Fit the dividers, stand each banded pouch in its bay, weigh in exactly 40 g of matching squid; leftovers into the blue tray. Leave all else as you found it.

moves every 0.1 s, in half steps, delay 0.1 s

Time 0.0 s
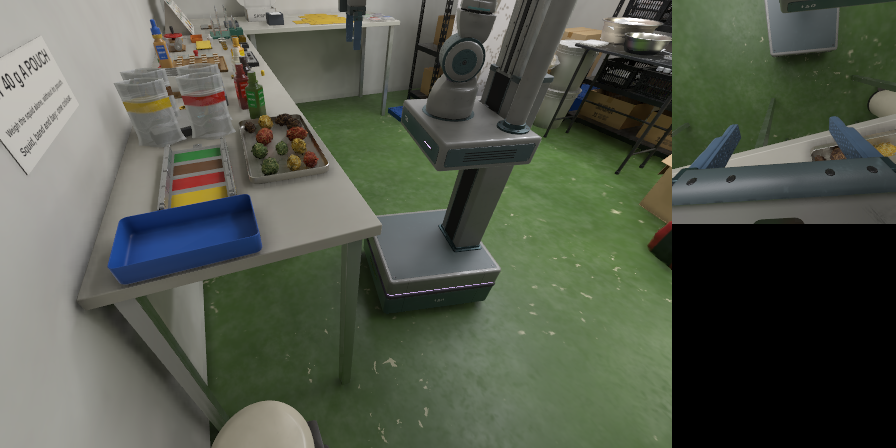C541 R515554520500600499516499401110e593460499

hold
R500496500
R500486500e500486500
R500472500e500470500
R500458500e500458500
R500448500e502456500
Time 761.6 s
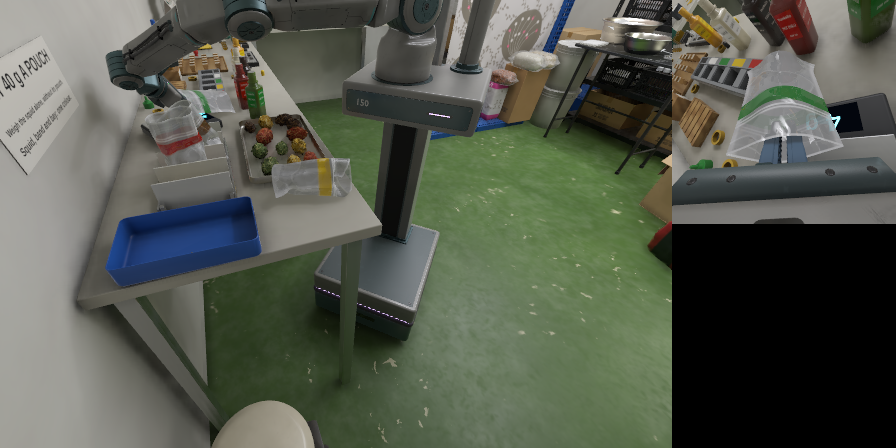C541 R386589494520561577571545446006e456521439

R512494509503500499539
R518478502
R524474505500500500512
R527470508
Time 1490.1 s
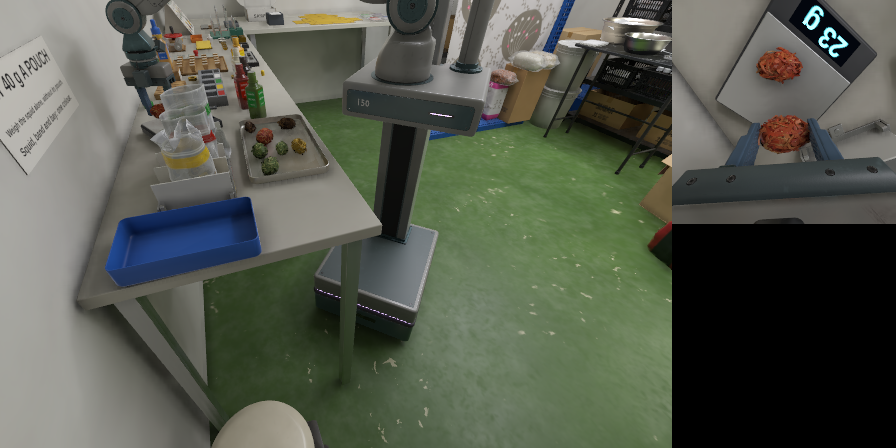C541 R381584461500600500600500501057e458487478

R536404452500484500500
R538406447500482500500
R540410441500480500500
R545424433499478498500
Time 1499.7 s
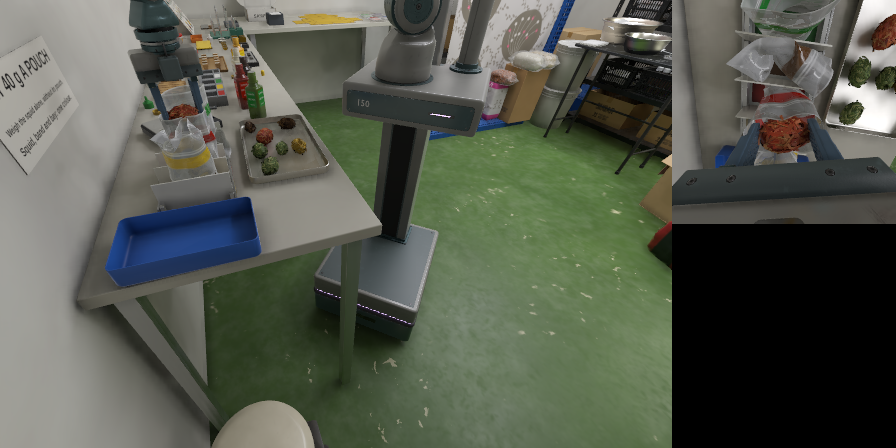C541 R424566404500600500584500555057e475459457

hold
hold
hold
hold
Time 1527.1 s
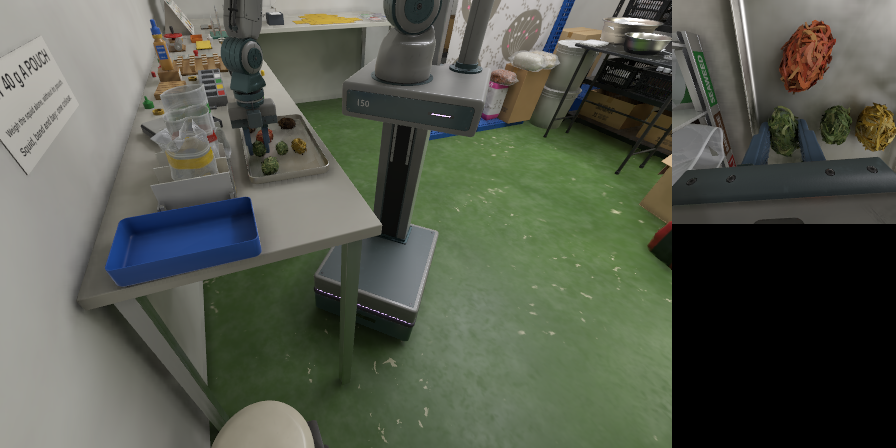C541 R452598434500600500594500534032e474460458

R493440540500522500500
R489460555500532500500
R487474566500538500500
R487482571500540500500
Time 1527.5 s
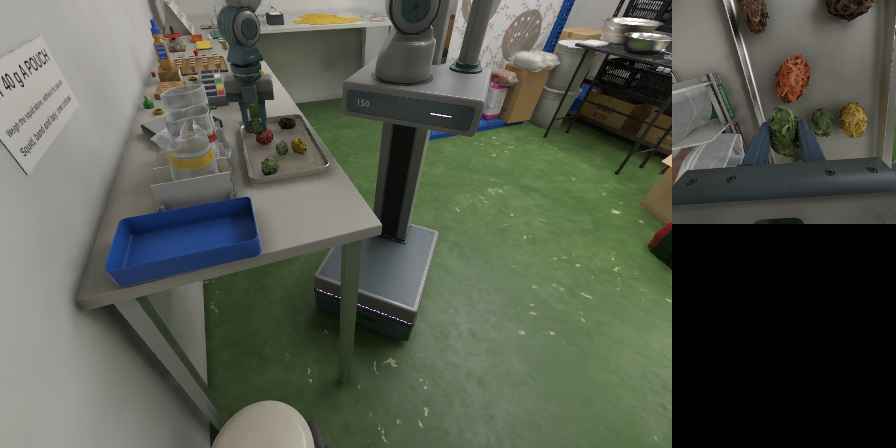C541 R451587443500600500598500518032e481451466

R484484570499540498500
R482484569500540500500
R479484563500540500500
R472484556500540500500
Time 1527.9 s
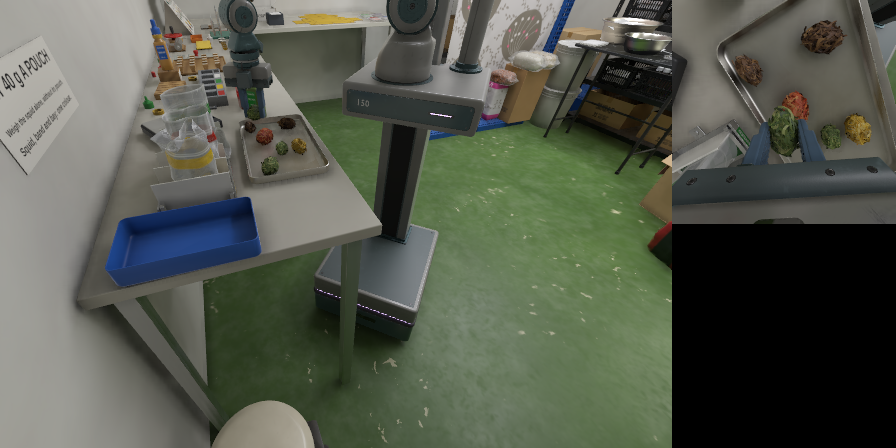C541 R447584457500600500599500489032e485448474

R462484547500538500500
R452486536500538500500
R445486528500540500500
R437484521500540500500
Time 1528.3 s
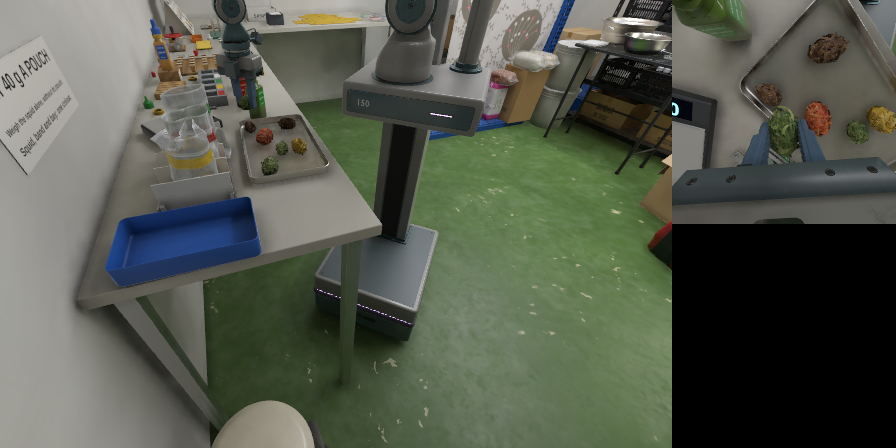C541 R440581465500600500594500466032e485448479

R432484519500540500500
R430484515500540500500
R432486514500540500500e477522501
R432488514501538502500e477524501
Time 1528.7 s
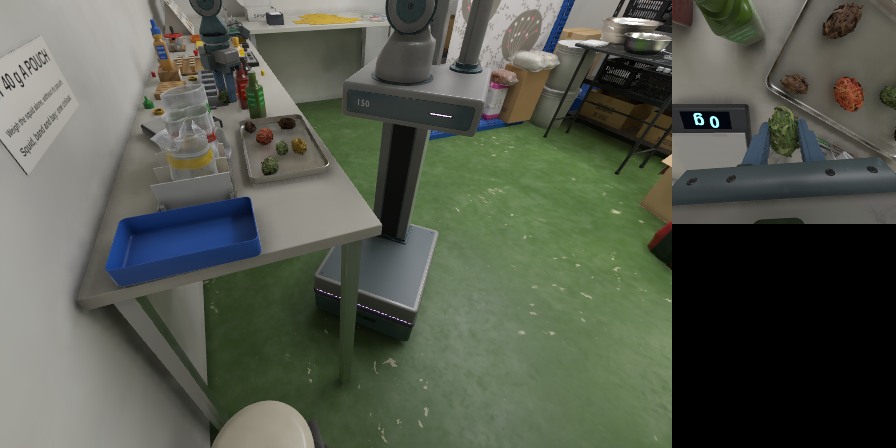C541 R425578469500600500578500438032e481452480

R433492516501538502500
R431498517500540500500
R430504515500540500500
R430510515500540500500
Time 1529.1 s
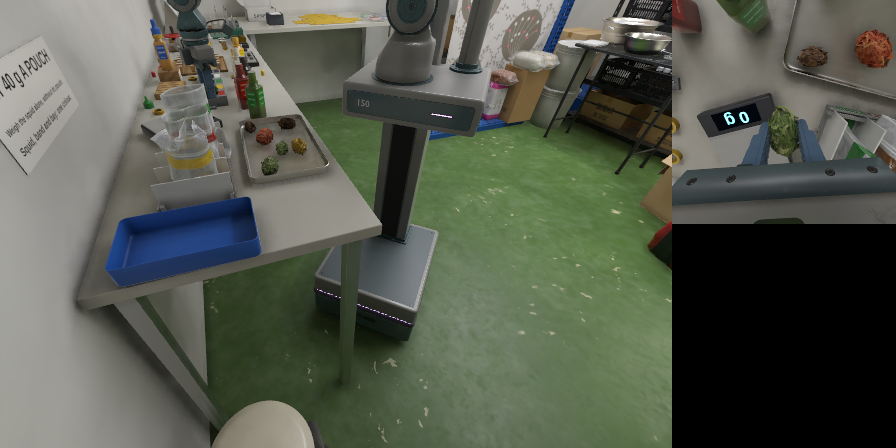C541 R411577472500600500558500418032e476457479

R431512517501540502500
R433514516501540502500
R432516514501538502500
R430518515500538500500
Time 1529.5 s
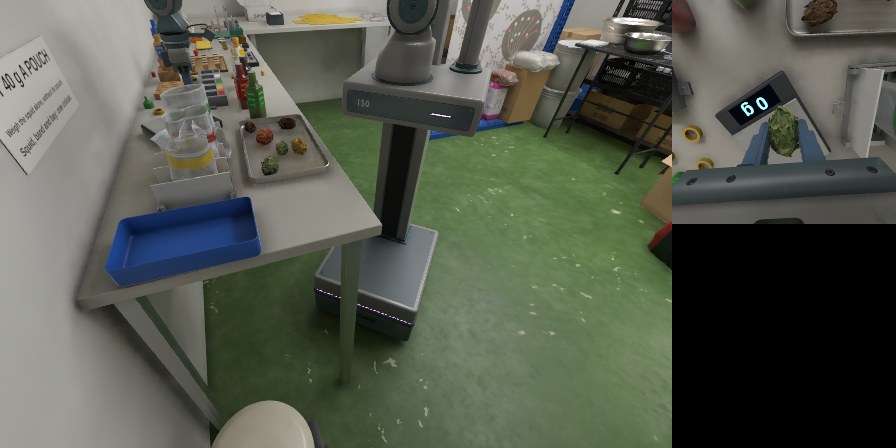C541 R397579475500600500533500406032e468467478

R432518514500538500500
R436516514500538500500
R445512513501534502500
R465508509501520502500
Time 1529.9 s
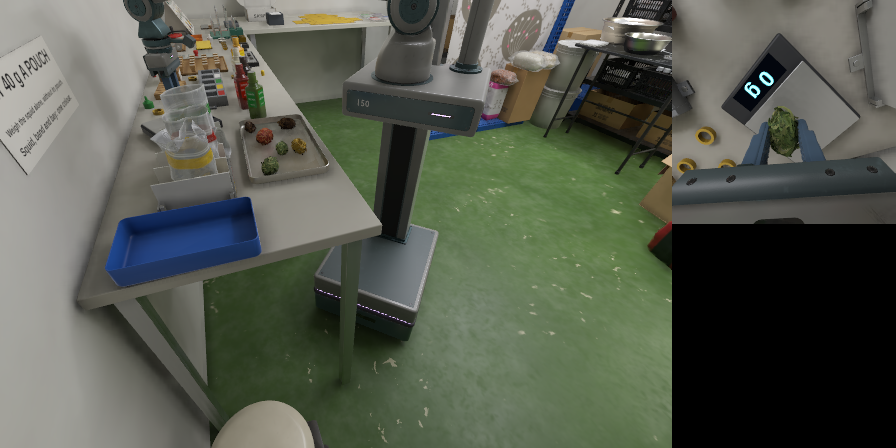C541 R383583478501600500506500400032e460480476

hold
hold
hold
R498522501
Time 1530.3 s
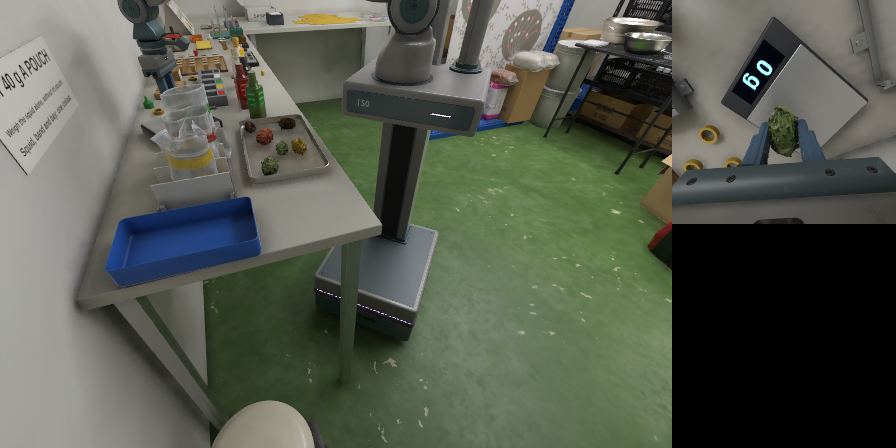C541 R380583479500600501501501400032e458485476

R498546501
R499558503
R499550503498502501512
R501532502
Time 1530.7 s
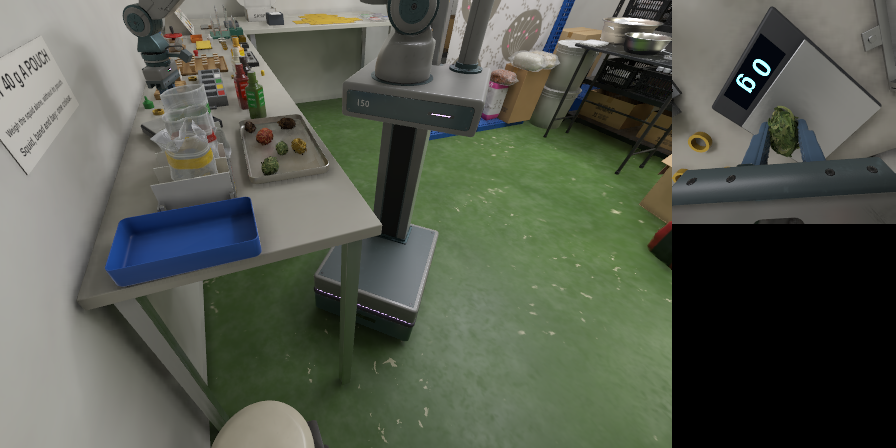C541 R380592479500600501501501400037e457489476

R500514500500500500500
hold
R500498500
hold
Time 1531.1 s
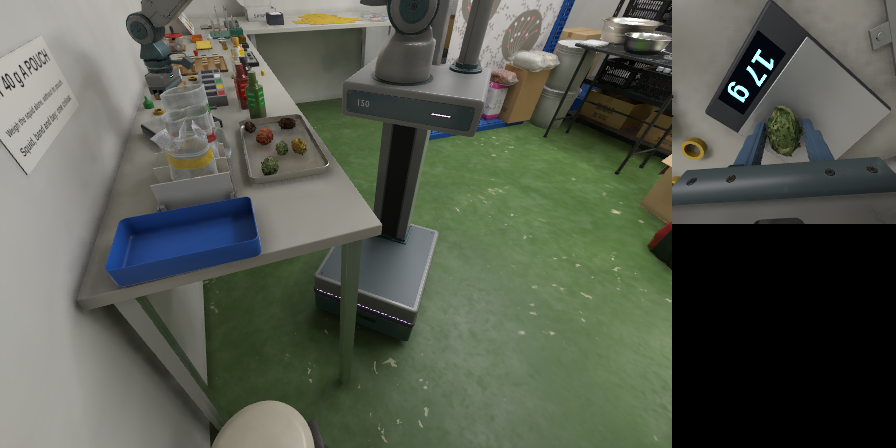C541 R380595479500600500500500400044e456492476

hold
R502464499
R509434496500498500500
R533424490500488500500
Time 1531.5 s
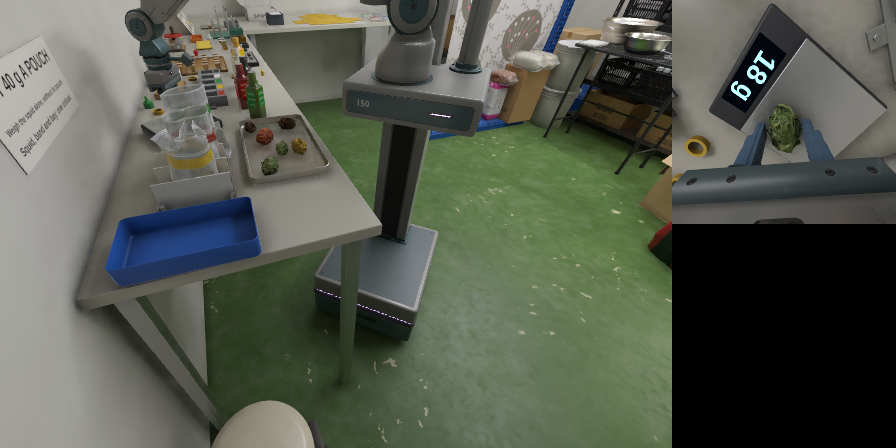C541 R380591479500600500501500400044e456491476

R564446481500474500500
R585464474500464500500
R599478472500460500509e553412507
R605484470499458498500
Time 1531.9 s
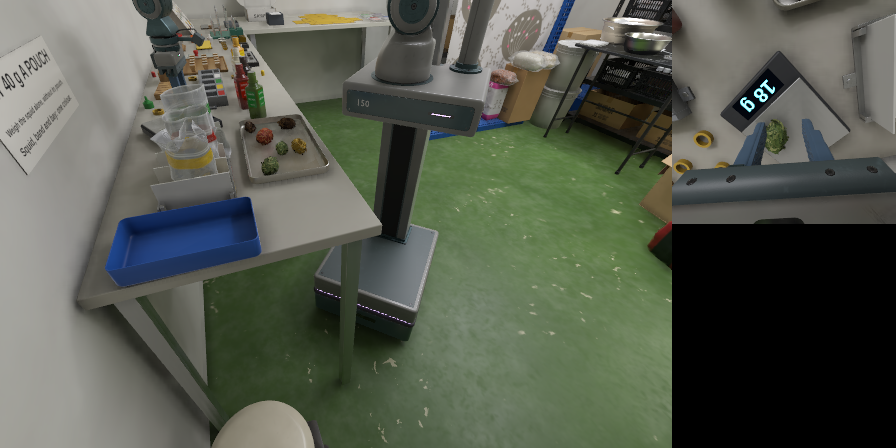C541 R393580476500600500519500402044e464473475

R605486470499458498500
R603488471499458498500
R604492468500458500500
R602496469502458499500
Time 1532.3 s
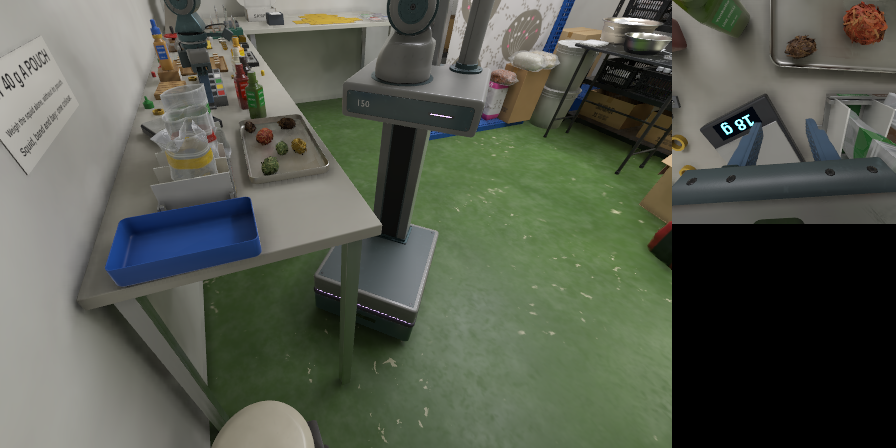C541 R412578470500600500544500410053e475458476

R599498466501458497500
R589500455499458498500
R579502442499458498500
R568502425500460500500
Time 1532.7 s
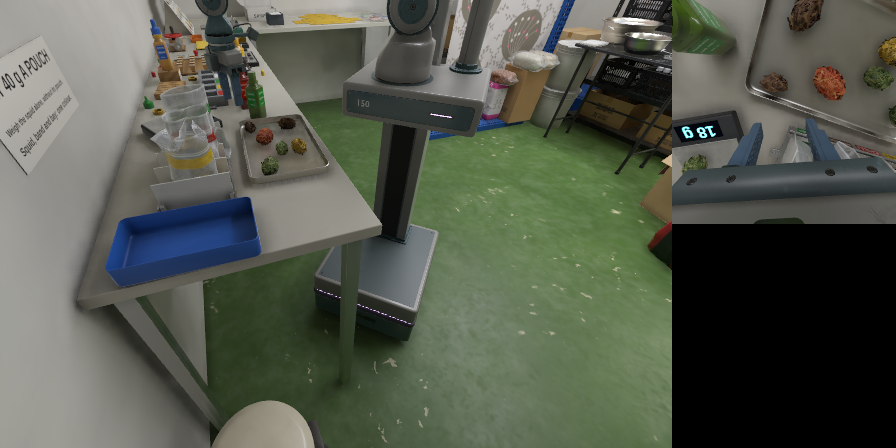C541 R434577462500600500571500430053e484449475

R558504412500460500500
R553512405500458500500
R552518403499458498500
R549526402499458498500
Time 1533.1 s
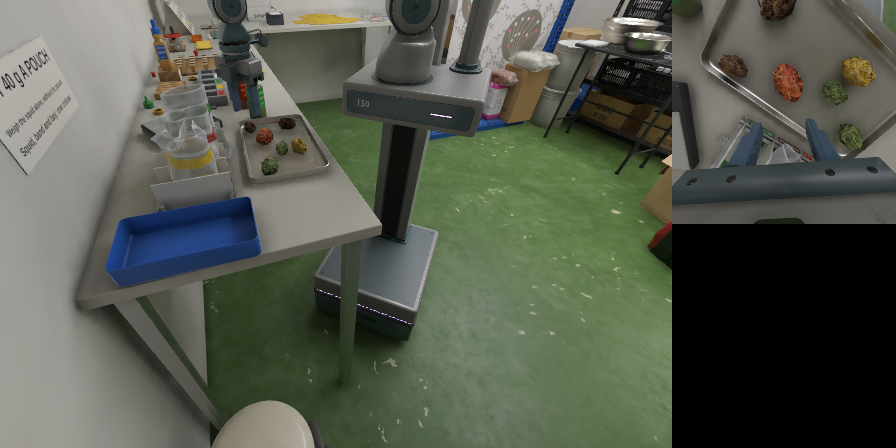C541 R446579444499600500589501454053e488446467

R550532404500458500500
R552536403500458500500
R551534406500460500500
R544530416500464500500
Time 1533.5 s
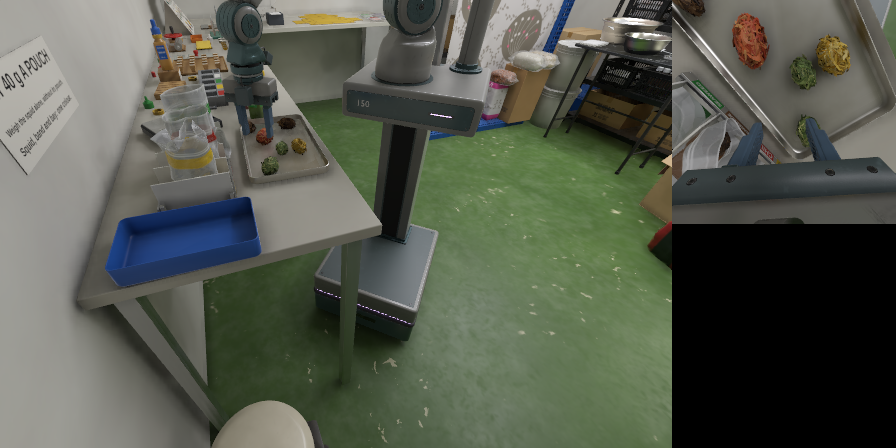C541 R456585425500600500598500482053e486448454

R534524433500470500500
R520514461500482500500
hold
hold
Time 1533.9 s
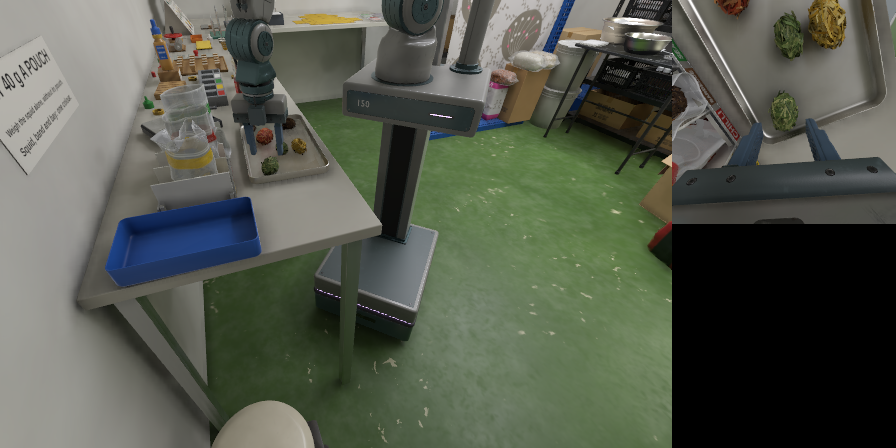C541 R462590413500600500600500499053e486452444

R501500502
R500504500500502500500
R500524504500508500500
R498548510500512500500
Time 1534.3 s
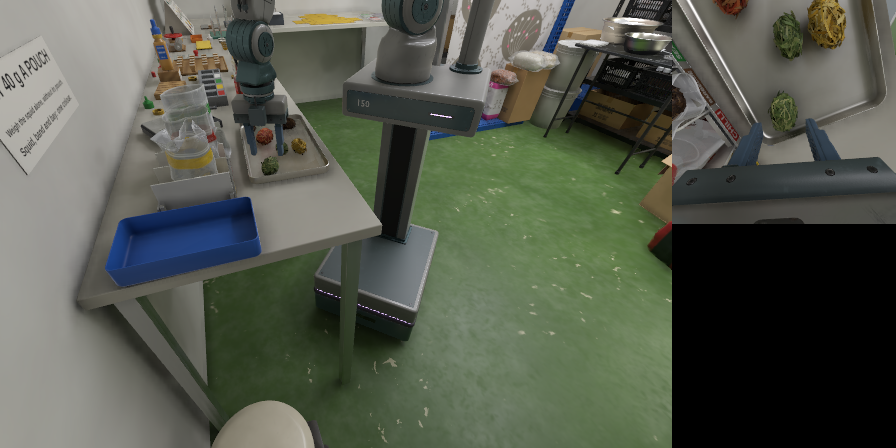C541 R462590413500600500600500498053e485452443

R500560509
R499556503
R500534500
R500514500
